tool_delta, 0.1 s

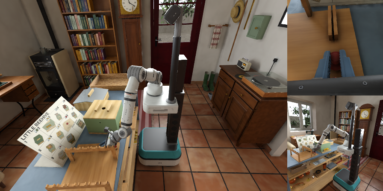R -322 784 573, -81 59 -4, -4 0 100, 16. Base. Camera 1647, -2 55 84, 100 4 0

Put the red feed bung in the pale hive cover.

R500500499500502500484
